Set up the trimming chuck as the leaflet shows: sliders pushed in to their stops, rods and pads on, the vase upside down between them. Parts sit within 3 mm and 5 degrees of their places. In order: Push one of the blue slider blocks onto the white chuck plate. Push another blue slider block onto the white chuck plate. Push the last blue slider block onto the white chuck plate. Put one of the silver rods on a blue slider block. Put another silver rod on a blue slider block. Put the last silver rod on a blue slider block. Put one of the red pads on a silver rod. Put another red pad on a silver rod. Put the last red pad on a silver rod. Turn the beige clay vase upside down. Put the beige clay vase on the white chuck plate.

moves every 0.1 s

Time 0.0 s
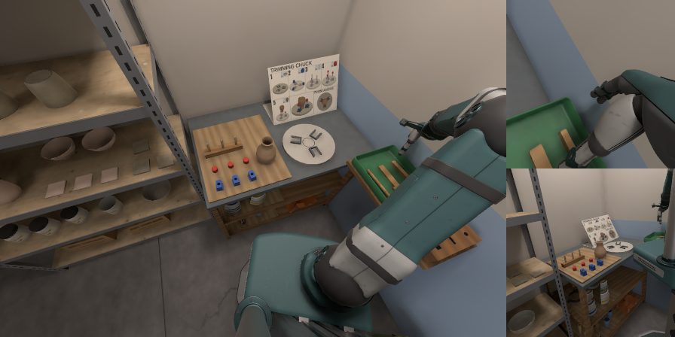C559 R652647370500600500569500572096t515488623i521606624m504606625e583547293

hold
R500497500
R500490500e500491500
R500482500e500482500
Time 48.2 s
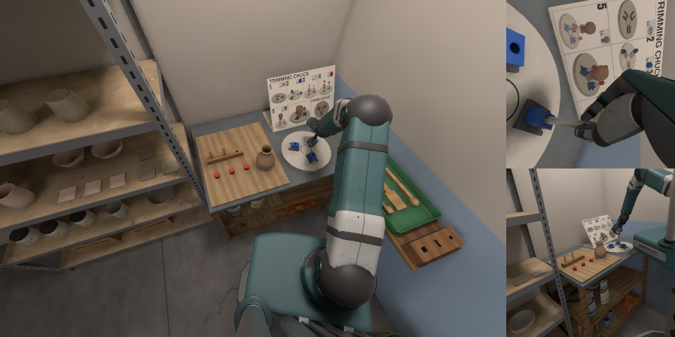C559 R582686425552581529455497589001t516534625i517555626m507545563e560575330

R500514500
R500514500
R500509500
hold
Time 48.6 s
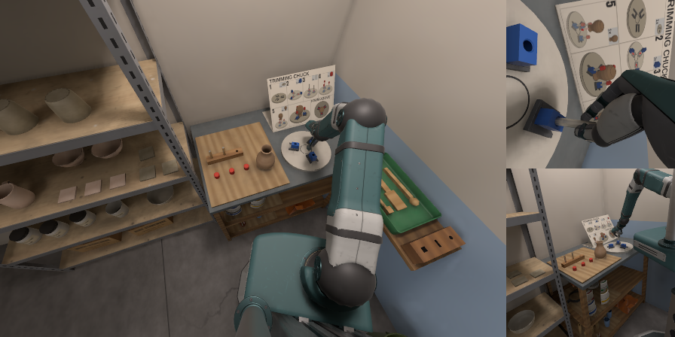C559 R582691426552580529455497589001t515534625i517555626m507545563e561578332

hold
Rt502507498i501493498
R500500500t501502499i500498499
R500498500t500499500i500501500
R499496500t500497500i500503500
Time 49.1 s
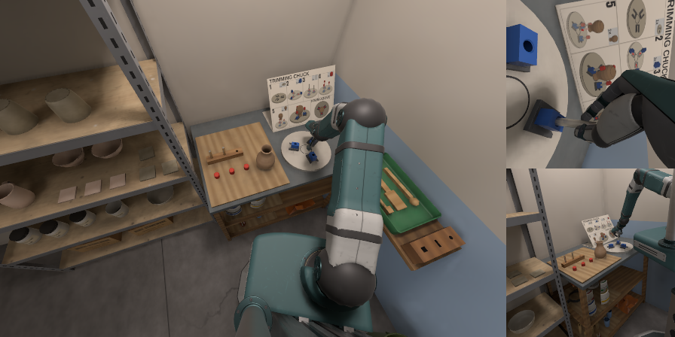C559 R582691425552580529455497589003t515533625i516557626m507545563e561578332

R495490498500499500500t500495500i500505500
R487483495500498500500t500484500i499518499m500499505
R472480492500496500500t500490500i499515499m500499504
R458480490499493500500i499509499m500499508
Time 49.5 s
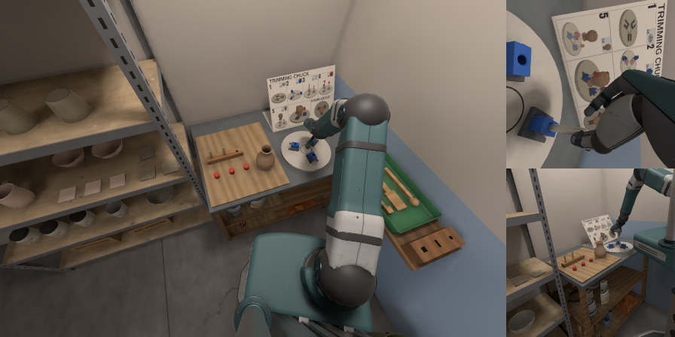C559 R576685424551580531452497588021t515521625i516571626m507544566e558572329

R448483489499491500500m500500506
R445486488499491500500m500500506
R444489488499490500500
R443490489499490500500
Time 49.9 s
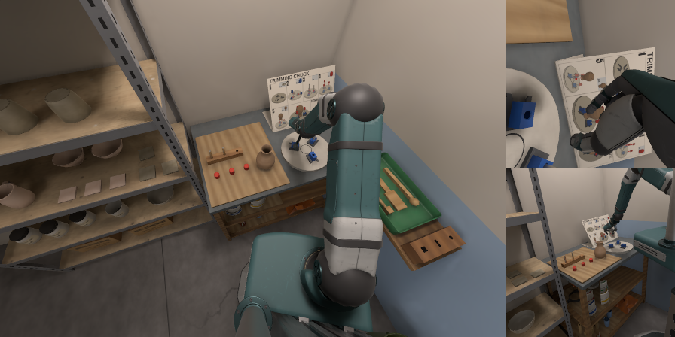C559 R555679419547581536441498581022t515521625i515572625m507543573e548564325

R442493488499490500500
R442495487499490501500
R442496488500490501500
R442497488500490500500
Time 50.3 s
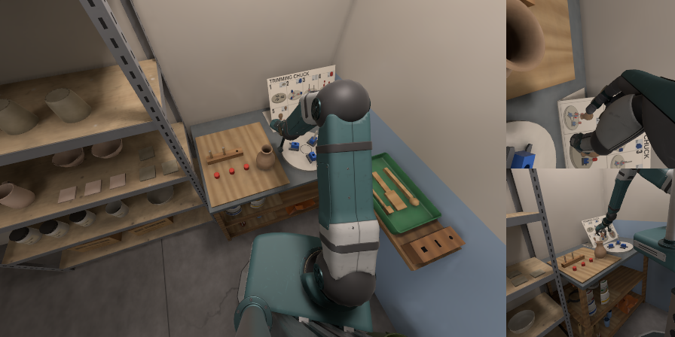C559 R531676414541581542430498572022t515521625i515572625m507543574e538561322

R441498488499489500500
R441499488499489500500
R441501488499489500500
R442503487499490500500
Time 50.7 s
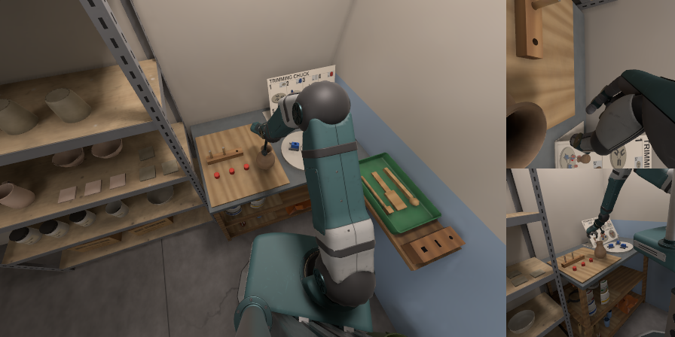C559 R508676410535581547420499560022t515521625i515572625m507543574e528560320

R441504487499490500500
R441505487500490500500
R441507487500490500500
R443509487500490500500
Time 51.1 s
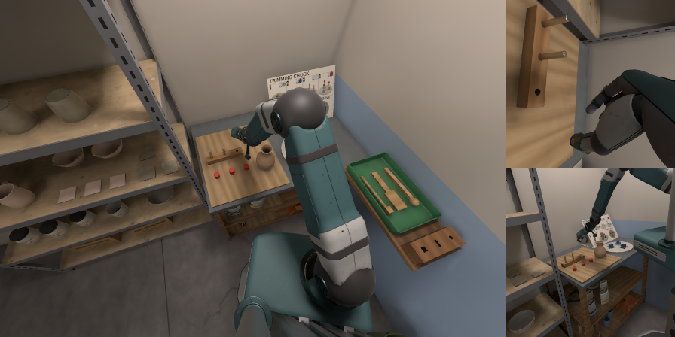C559 R484678405527582551412500548022t515521625i515572625m507543574e518563318

R444511488499490500500
R447513488499491500500
R457513490500493501500
R470513493500495501500
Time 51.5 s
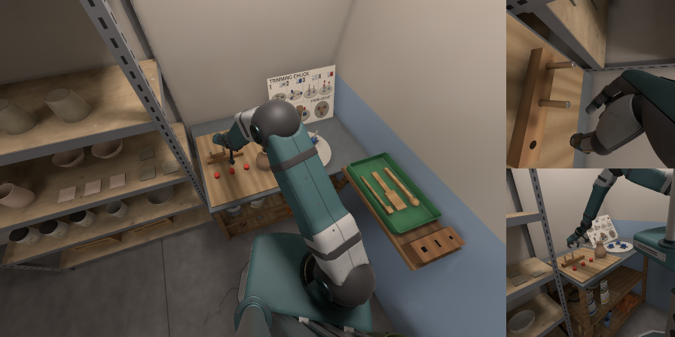C559 R463683400521582553407501536022t515521625i515572625m507543574e509569318

R484508496
R494503498
hold
hold
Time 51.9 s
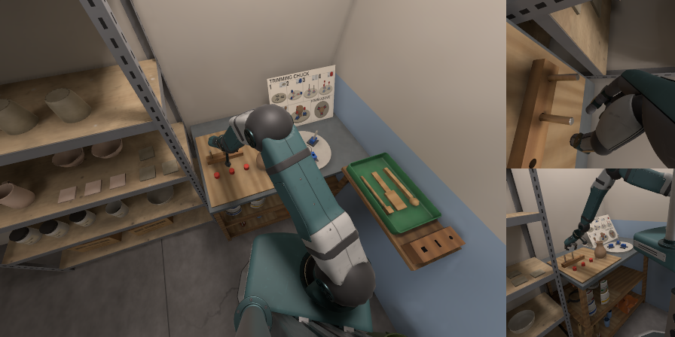C559 R459685399520582554406500535022t515521625i515572625m507543574e507571318

R500510500t500503499i500499500
R500521500t500507498i500495499m500500499
R500525500t500502500i500499500m499500500
R500522500t500504500i500496500m500500499
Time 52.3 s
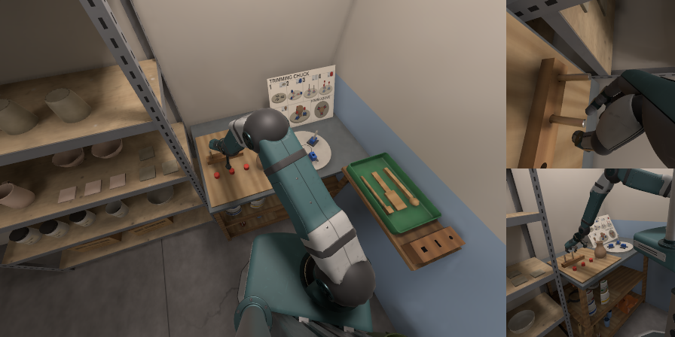C559 R459692399520582554406500535016t515525624i515570625m506543573e505576320

R500514499t500506499i500495499m500500497
Rt500501500i500499500m500500501
Rt500503500i500496500m500500501
Rt500498501i500501501m500500502
Rt500502501i500498501m500500501
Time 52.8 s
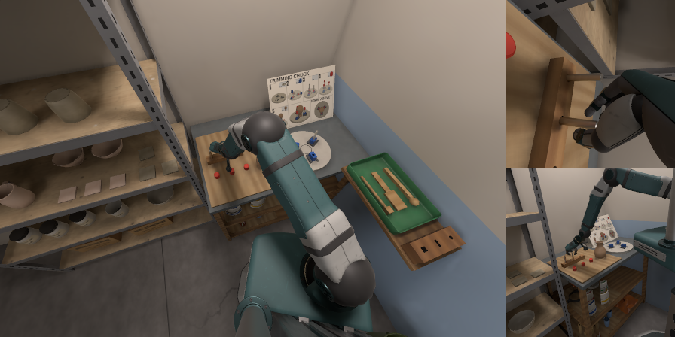C559 R459695399520582554406500535012t515528624i516567625m506543573e504578321

Rt500503500i500496500
Rt500505500i500495500
Rt500505500i500494500
Ri500495500
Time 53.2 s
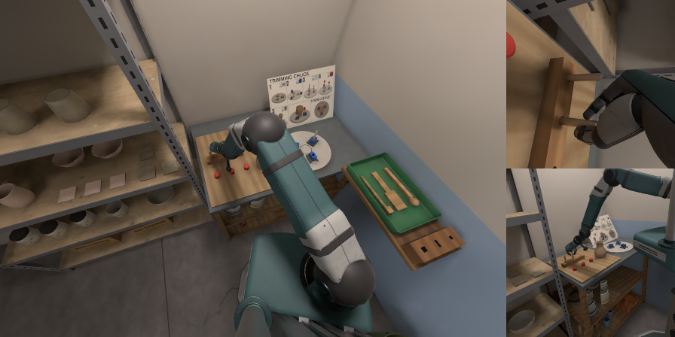C559 R459695399520582554406500535004t515533624i516561626m506543574e504578321

Rt500504500i501494500
Rt500504500i501494500
Rt500501499i500498499
R501500500t500505498i500495498m500500499
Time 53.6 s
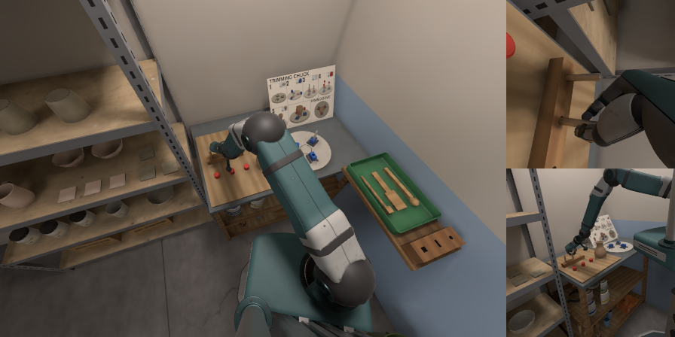C559 R459695399520582554406500535002t515534625i516558626m506543574e504578321

Rt501508497i501492497m500500497
R500498500
R500488500m500500497
R501478500m500500497
